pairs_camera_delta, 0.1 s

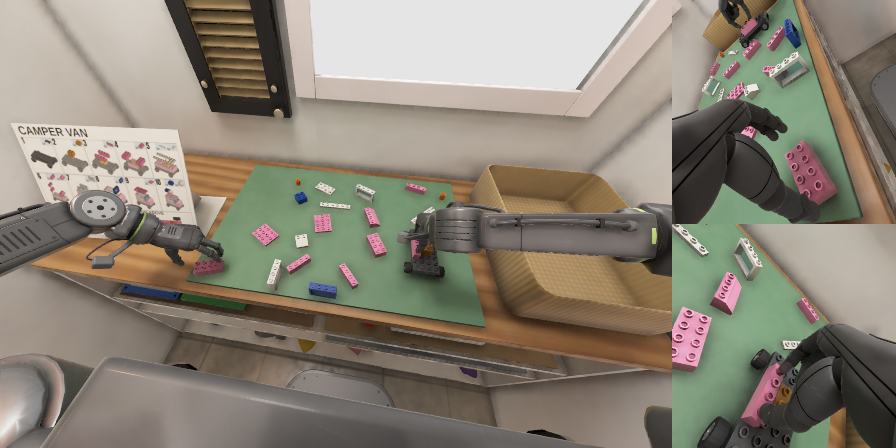R 204 42 557, 4 62 79, 15 -78 61, 23, tips 12 15 104, 13 64 105, 5 37 63, -8 34 56, -18 33 50. L -327 85 538, 0 62 78, -98 14 -11, 74, tips 13 4 104, 20 -83 105, 5 -83 105, -8 -34 56, -18 -33 50. Base. Head 8 51. Camera 538, 0 -63 -78

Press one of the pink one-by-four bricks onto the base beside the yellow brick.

R: position x=+0 y=+10 z=+11 rotation rx=-0.5 ry=+0.0 rz=+0.0 grip=-1 thumb thumb_x=+0 thumb_y=+0 thumb_z=+0 index index_x=+0 index_y=+0 index_z=+0 middle middle_x=+0 middle_y=+0 middle_z=+0 ring ring_x=+0 ring_y=+0 ring_z=+0 little little_x=+0 little_y=+0 little_z=+0 | L: position x=+0 y=+0 z=+0 rotation rx=-0.1 ry=+0.0 rz=+0.0 thumb thumb_x=+0 thumb_y=+0 thumb_z=+0 index index_x=+0 index_y=+0 index_z=+0 middle middle_x=+0 middle_y=+0 middle_z=+0 ring ring_x=+0 ring_y=+0 ring_z=-1 little little_x=+0 little_y=+0 little_z=+0 | base forward=+0 left=+0 turn_left=+0.0 | head pan=-0.1 tilt=+0.0
